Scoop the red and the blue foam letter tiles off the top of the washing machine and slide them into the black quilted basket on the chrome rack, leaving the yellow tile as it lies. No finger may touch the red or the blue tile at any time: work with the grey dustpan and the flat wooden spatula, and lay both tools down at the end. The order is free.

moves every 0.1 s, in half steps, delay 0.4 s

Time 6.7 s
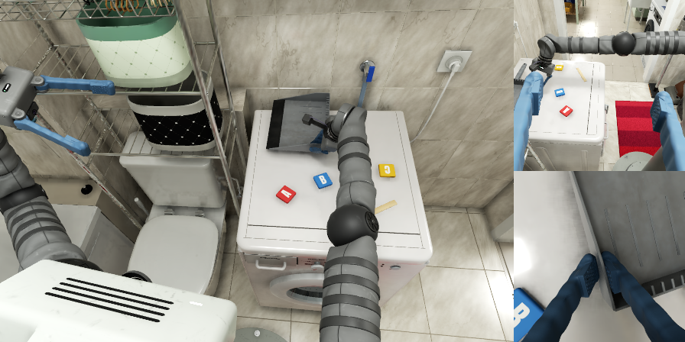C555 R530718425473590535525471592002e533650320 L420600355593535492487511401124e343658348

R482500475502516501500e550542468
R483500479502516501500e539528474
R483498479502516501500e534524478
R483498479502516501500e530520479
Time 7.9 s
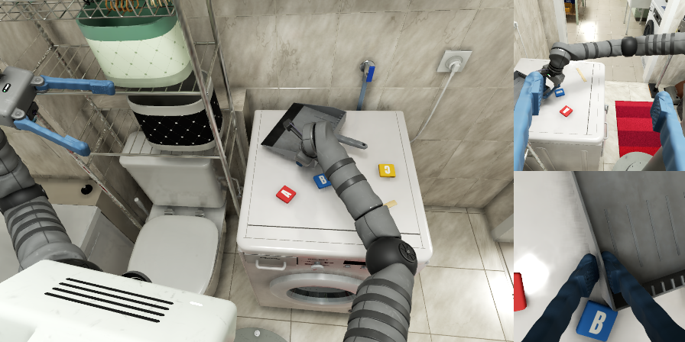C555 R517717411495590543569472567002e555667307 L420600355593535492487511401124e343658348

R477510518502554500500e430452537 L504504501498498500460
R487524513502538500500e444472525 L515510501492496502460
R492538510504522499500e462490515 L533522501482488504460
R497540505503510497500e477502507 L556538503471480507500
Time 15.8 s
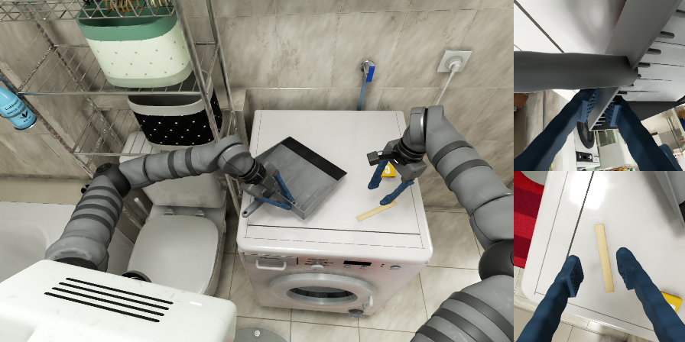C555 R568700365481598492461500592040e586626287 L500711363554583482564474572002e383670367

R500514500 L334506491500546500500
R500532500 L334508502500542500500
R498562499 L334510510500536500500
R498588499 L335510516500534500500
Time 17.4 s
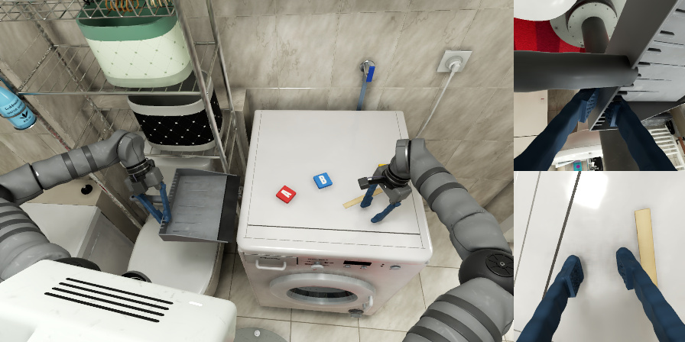C555 R567726364481598492461500592040e585641289 L409723361525582449596474506002e333646341

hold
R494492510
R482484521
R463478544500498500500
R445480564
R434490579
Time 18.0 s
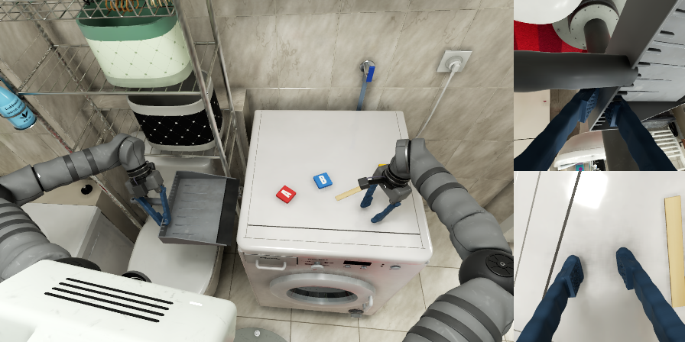C555 R567726364481598492461500592040e585641289 L408724361524583449597475505002e333646341

R433502581
R445514564
R463522544
R482518521
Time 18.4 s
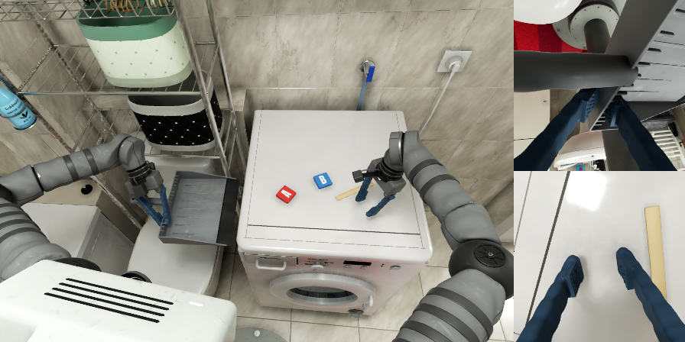C555 R561723372481598492461500592040e577640298 L408724361524583449597475505002e333646341

hold
R499504502
hold
hold
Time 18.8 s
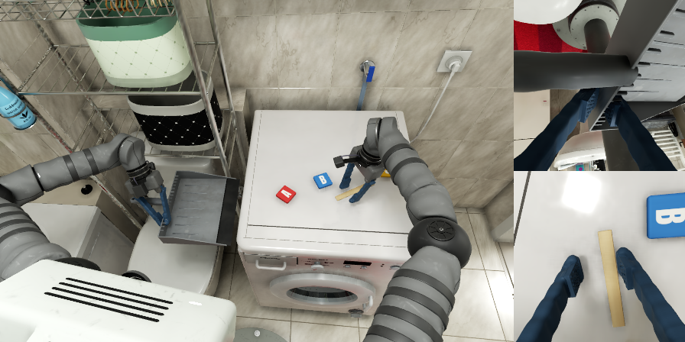C555 R553725382481598491461500592040e566643306 L408724361524583449597475505002e333646341

hold
R500502500
R500508500
R500512500
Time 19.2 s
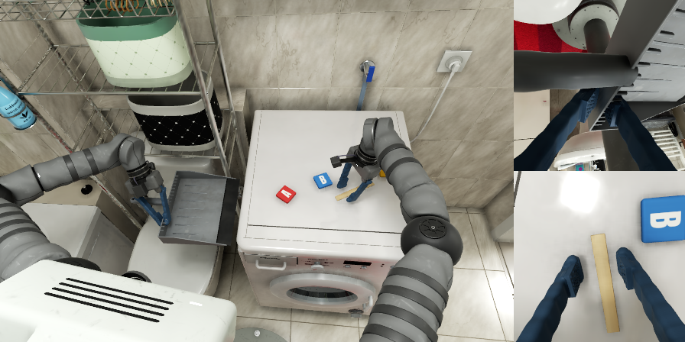C555 R552726383481598492461500592040e566643306 L408724361524583449597475505002e333646341

R500512500
R500510500
R500508500
R500508500
R500508500
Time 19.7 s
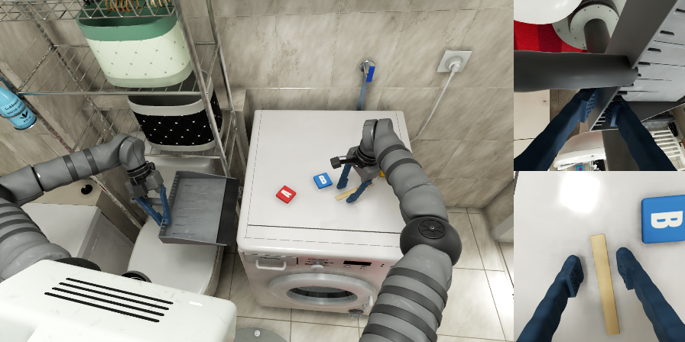C555 R552727383481598492461500592040e566644307 L408724361524583449597475505002e333646341

R500508500
R500510500
R500510500
R500500500
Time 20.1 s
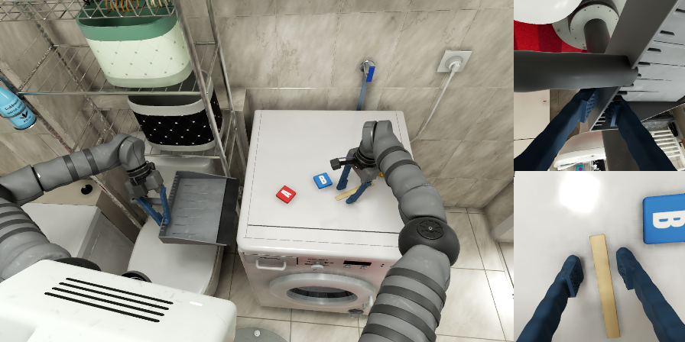C555 R552729383481598492461500592040e565645307 L408724361524583449597475505002e333646341

hold
hold
hold
hold
hold
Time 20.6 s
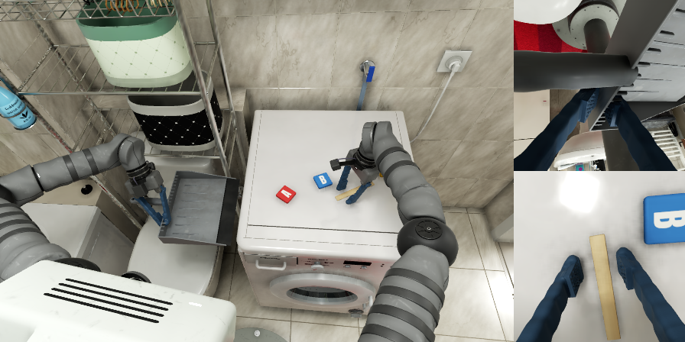C555 R552729383481598492461500592040e565645307 L408724361524583449597475505002e333646341

R500500500500500500474
hold
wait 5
R500502498
R500504498
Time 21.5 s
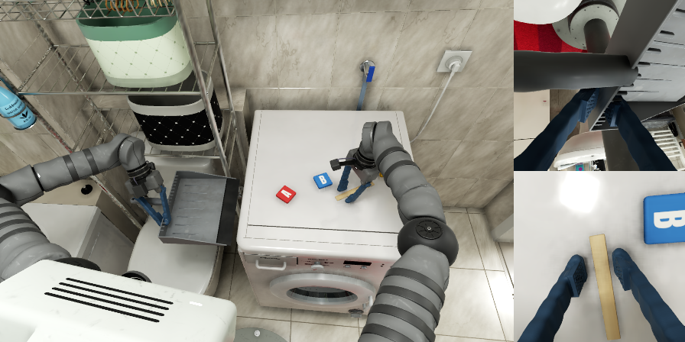C555 R552729383481598492461500592014e565645307 L408724361524583449597475505002e333646341

R506506492 L502500500
R517506484 L505504497502502500500
R535506467 L509506494
R554504450 L511508493504504499500
R566502438
R572504430 L505502497
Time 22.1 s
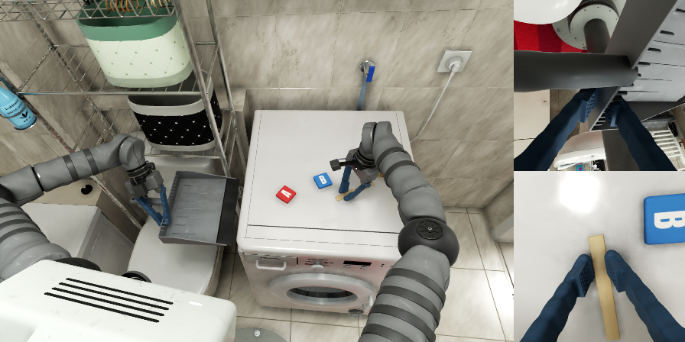C555 R552729382481598492461500592014e566645306 L408724361524583449597475505002e333647341

R572504430
R574504429
R574504429
R574502429
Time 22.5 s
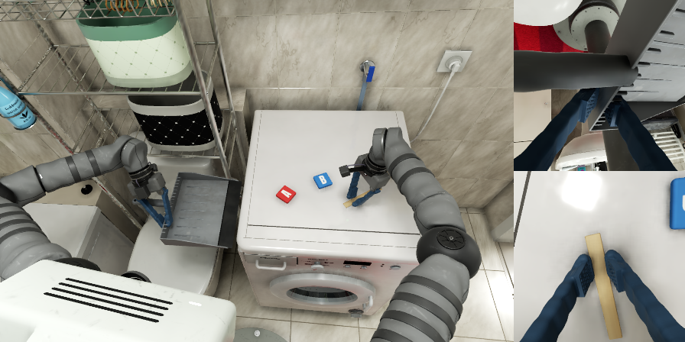C555 R561729374481598492461500592014e577644297 L410726360523584450597475503002e334647341

R574502429
R574502429
R574502429
R574502429
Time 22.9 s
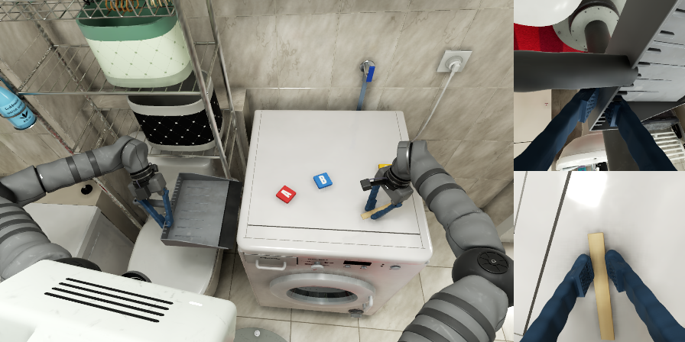C555 R573730363481598492461500592015e587642286 L410726360523583450597475503002e334647341

R572502432
R571502432
R560502441
R549502454
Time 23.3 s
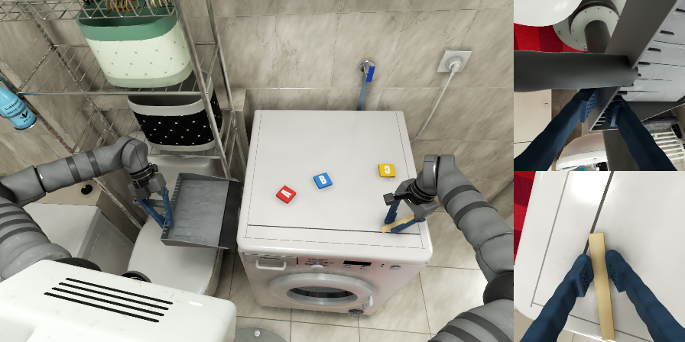C555 R585729351481598492461500592015e594641275 L410726360523583450597475503002e334647341

R530502470
hold
hold
hold
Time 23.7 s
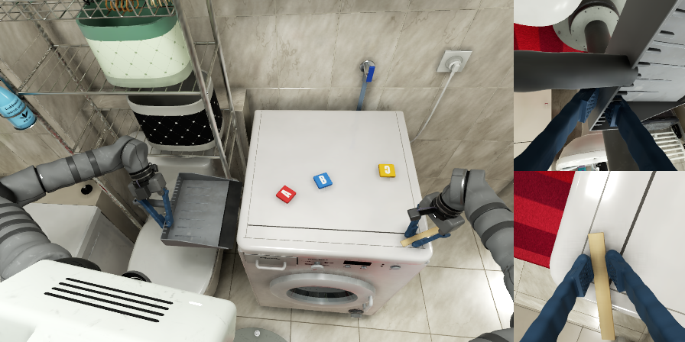C555 R596729340481598492461500592015e599640266 L410726360523584450597475503002e334647341

R493502497
R485502495
R472502492
R465502490
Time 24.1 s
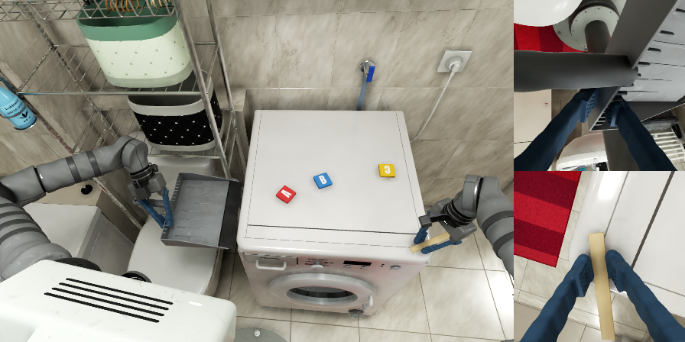C555 R599729338481598492461500592015e599640264 L410726360523584450597475503002e334647341

R464502488
R471502490
R482502494
hold
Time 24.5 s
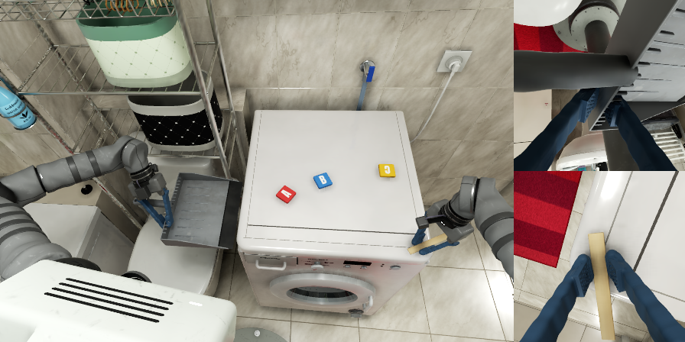C555 R596730337481598492461500592015e600640263 L410726360523584450597475503002e334647341

R496502499
hold
hold
hold
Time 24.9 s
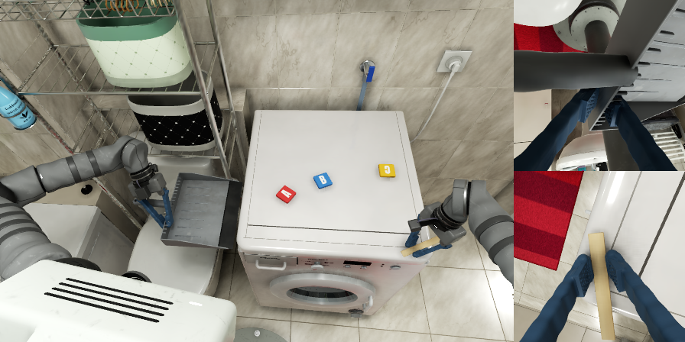C555 R592730335481598492461500592015e600639261 L410726360523584450597475503002e334647341

R504494501500500500520
R509488504
R529486512500502500500
R549490517500504500500
R565496522500504500500
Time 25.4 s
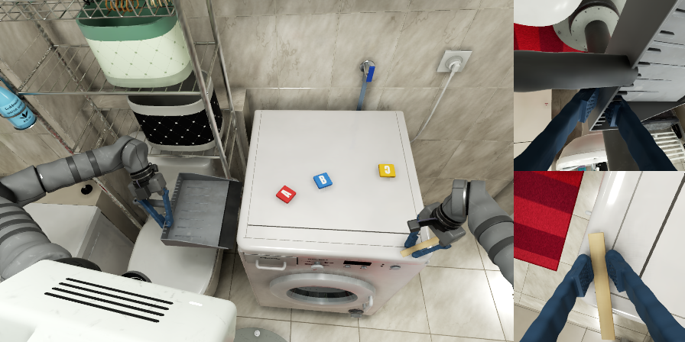C555 R592729335481598492461500592015e600639261 L410726360523584450597475503002e334647341

R571500524500504500500
R576500526500504500500
R574500526
R567504521501504498500
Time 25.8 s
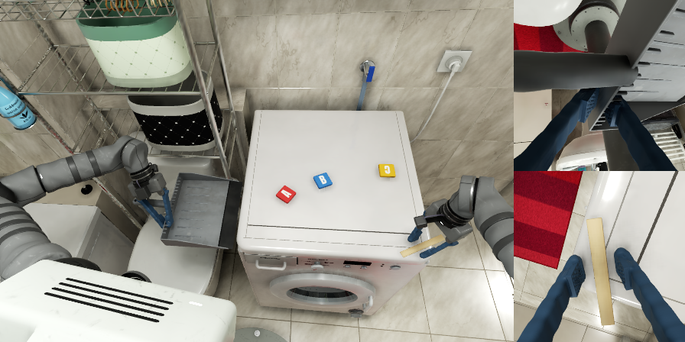C555 R599728337481598492462500593035e600639264 L410726360523584450597475503002e334647341

R551508517
R533516511
R515520505
hold
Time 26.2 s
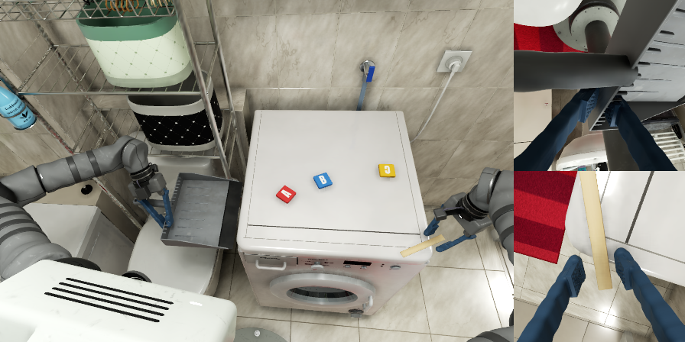C555 R611728342480598492464500593035e596641271 L410726360523584450597475503002e334647341

hold
hold
R500502500500500500464
hold
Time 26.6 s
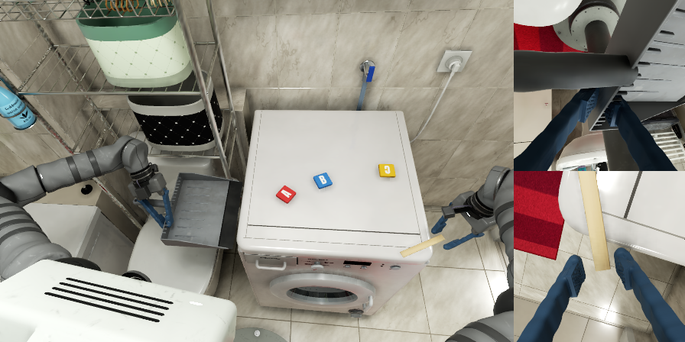C555 R615731343481598493465500594035e595643274 L410726360523584450597475503002e334647341

hold
hold
hold
hold
hold
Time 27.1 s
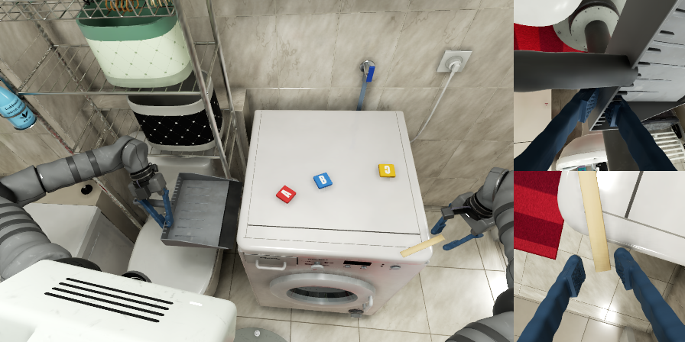C555 R615731343481598493465500594035e595643274 L410726360523584450597475503002e334647341

hold
R496488499
R491474498500502500500
R481452498500510500500
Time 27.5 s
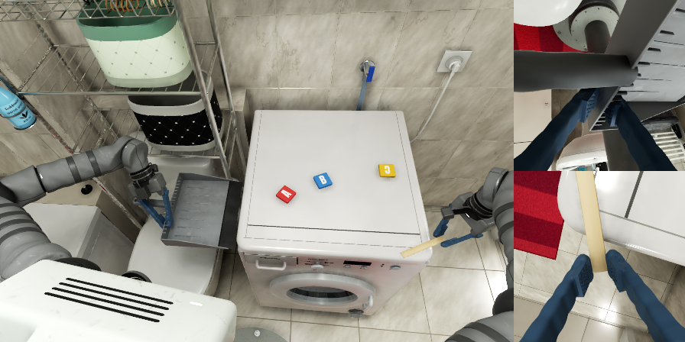C555 R615731343481598493465500594016e595643274 L410726360523584450597475503002e334647341

R471440500498522499500
R458442512495542497500
R445456521495562495500
R429468529493576496500
R417470532494584493500
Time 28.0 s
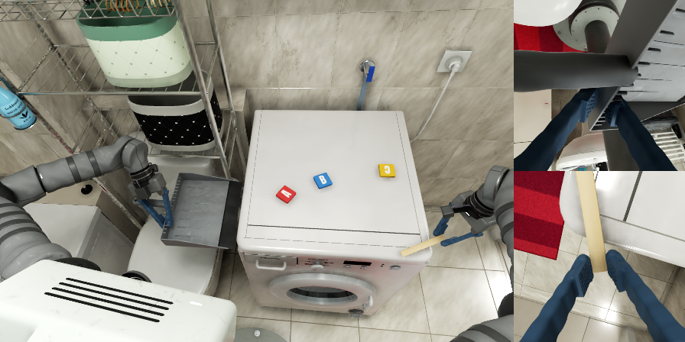C555 R613726343481598494467500595016e596639271 L410726360523583450597475503002e334647341

R403470533494588493500
R390470530494590493500
R374476525494590493500
R363480520492590494500
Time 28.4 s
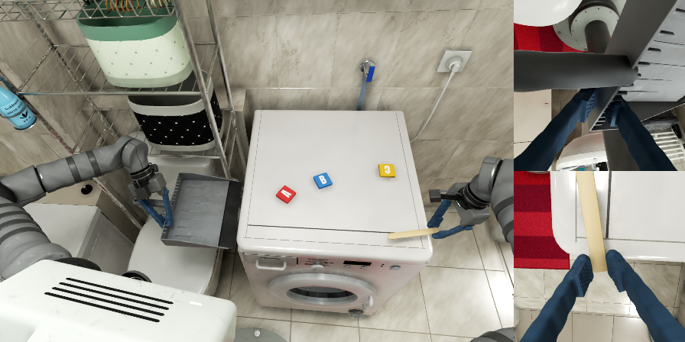C555 R604719346482598497502504600016e598636268 L410726360523584450597475503002e334647341

R353488512492588494500
R350494506495584495500
R348502498495580495500
R347506496495576495500
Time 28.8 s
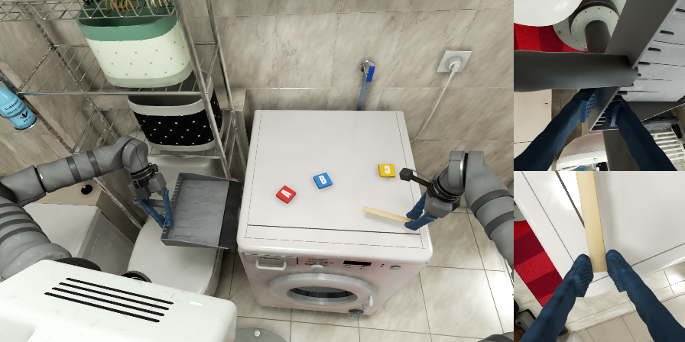C555 R585714351487599501551505586016e598634268 L410726360523584450597475503002e334647341

R347512496493574496500
R346512501495572495500
R348514507495570495500
R349514513495568495500
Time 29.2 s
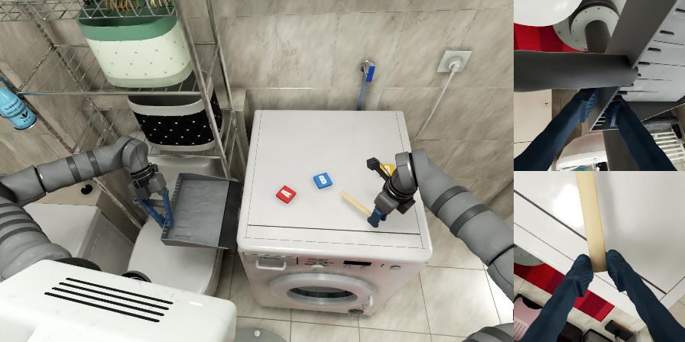C555 R560713352492600503585505553016e595635274 L410726360523584450597475503002e334647341

R360514518495562495500
R378510522497554497500
R408508517497542497500
R438506514500528498500
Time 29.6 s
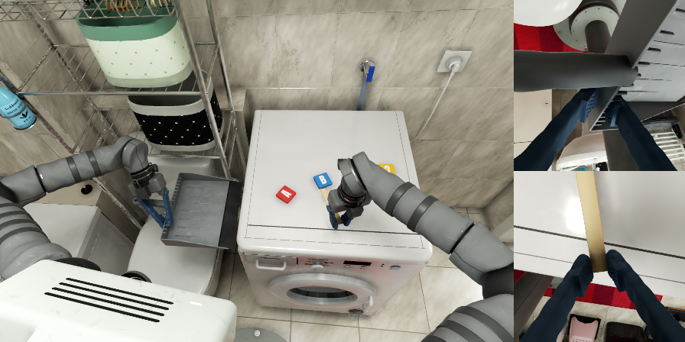C555 R534715352497600502599503515016e586639288 L410726360523584450597475503002e334647341

R467504508500516500500
R486502503
hold
hold
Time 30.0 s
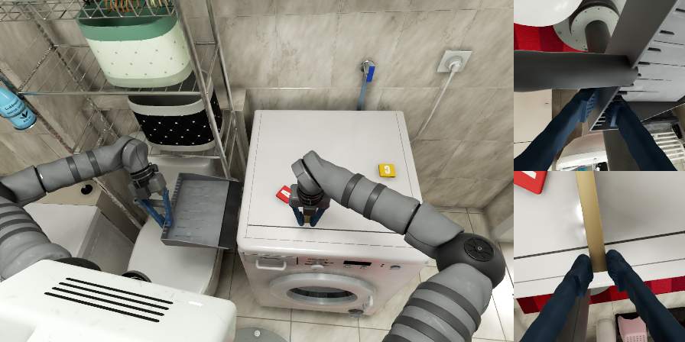C555 R515717355500600500599500485016e575642299 L410726360523584450597475503002e334647341

R500500500
hold
R500504500 L500502502
R500510500 L501506506501502498500
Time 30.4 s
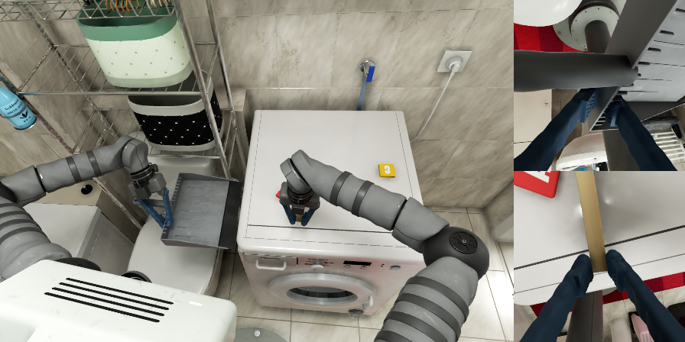C555 R512717356500600501598500480016e574642300 L410726360523584450597475503002e334647341

R500520500500500498500 L501506506503502497500
R500526500 L501504506
R500528500
R502526500
R496520501
R486512503500496500500
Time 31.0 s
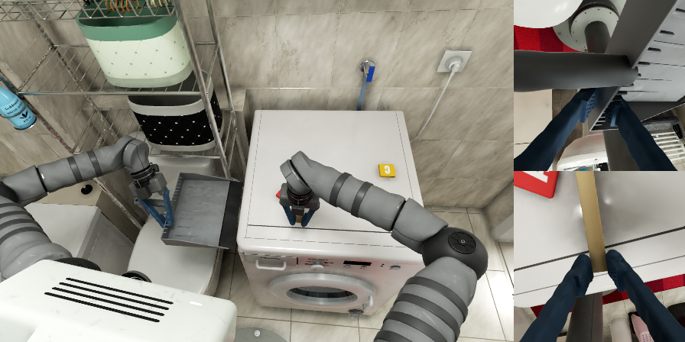C555 R512720356500600500598500480016e574644301 L410727361523584451597474502002e334648341

R469504507500492500500
R454500513500488500500
R442498514500484500500
R436500515500484500500
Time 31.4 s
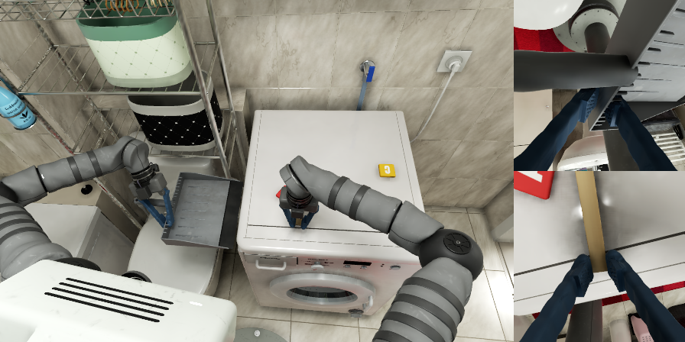C555 R511724356500600500598500480016e573646301 L410727361523584451597474502002e334648341

R433500513500482500500
R430500510500484502500
R428500509500486502500
R423500506500490502500
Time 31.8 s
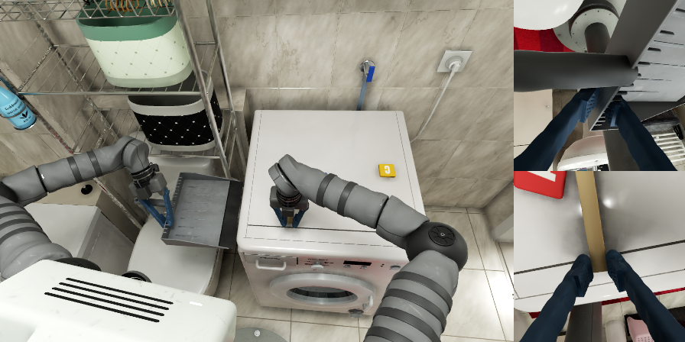C555 R503724358501600500599499488016e566645306 L410727361523584451597474502002e334648341

R421500504
R422500502
R426500501
R434500501502502500500
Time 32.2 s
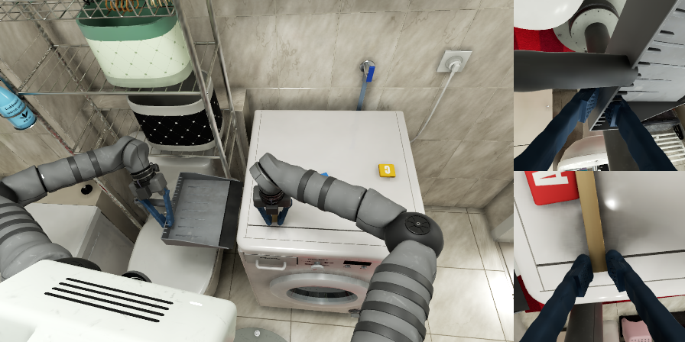C555 R491724360500600500600500497016e558646311 L410727361523584451597474502002e334648341

R438500500502504500500
R441502501500506500500
R440502499500506500500
R441502501500508500500
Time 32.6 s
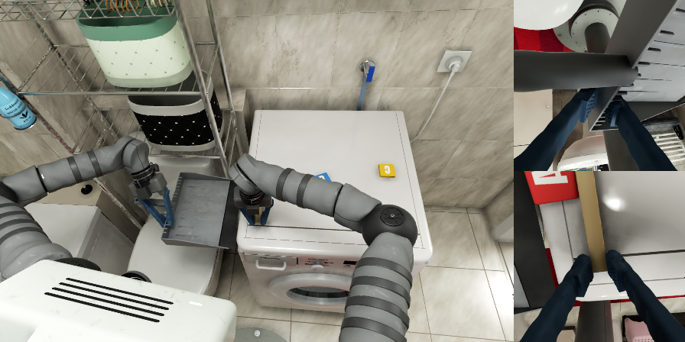C555 R478724360500600500600500498016e548646316 L410727361523584451597474502002e334648341

R445502501500508500500
R453502501500508502500
R471498500500506502500
R498492499
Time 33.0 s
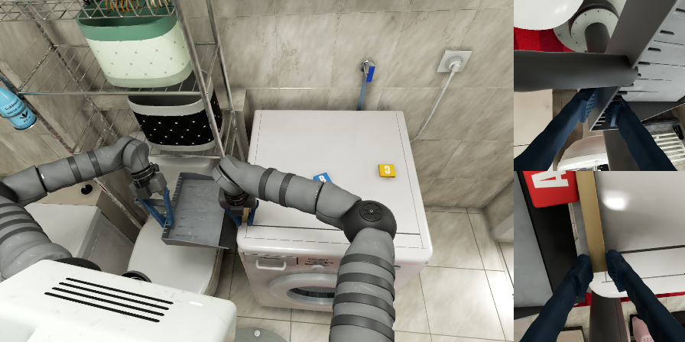C555 R469724360500600500600500494016e540647319 L410727361523584451597474502002e334648341

R528478498
R557460497500500500500e551478488
R584456501500494500500e572472481
R611466509500488500500e586474472
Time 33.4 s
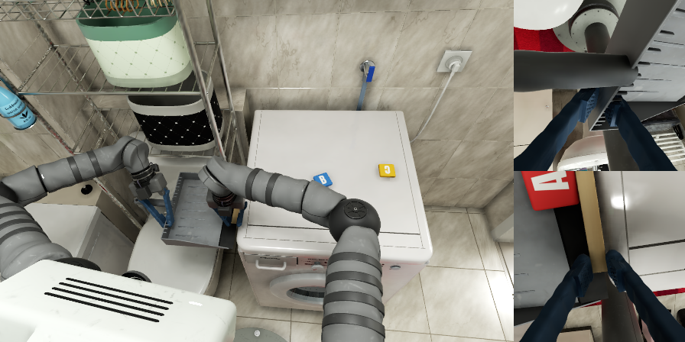C555 R463724360500600500600500490016e535648320 L410727361523584451597474502002e334648341

R629484515500484498500e592478464
R638494519498482499500
R640498521498480499500
R643500522500480500500
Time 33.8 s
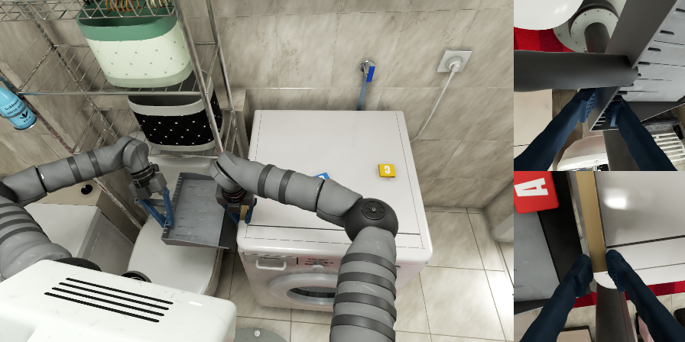C555 R475718360500600501600500493016e546644317 L410727361523584451597474502002e334648341

R643500524500480500500
R641500525500480500500
R639500525500480498500
R641502525500480498500
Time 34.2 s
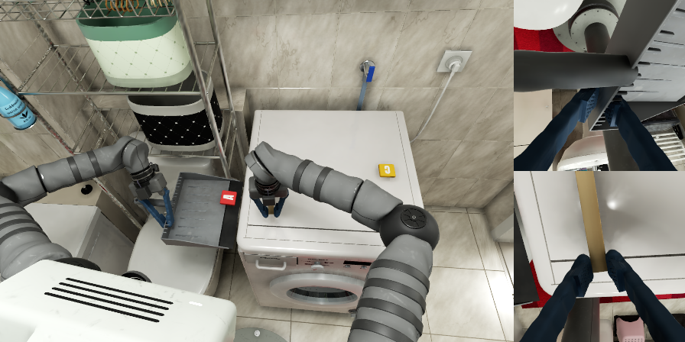C555 R498717364500600500600500504016e561641310 L410727361523584451597474502002e334648341

R642500527501480498500
R642500527500480498500
R636500528500480500500
R625500526500480500500
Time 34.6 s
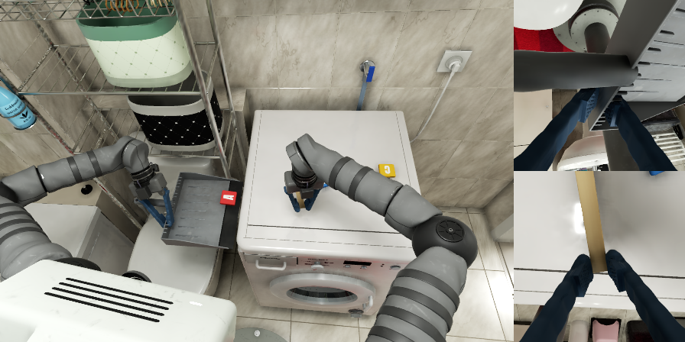C555 R521717368500600500599500515016e572638303 L410727361523584451597474502002e334648341

R605502521502484500500
R577502515501488498500
R547500510
R524500507
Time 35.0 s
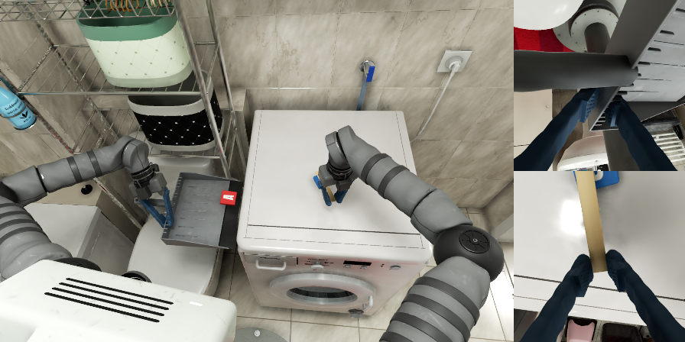C555 R544717373500600499596501527016e577637298 L410727361523584451597474502002e334648341

hold
hold
hold
hold
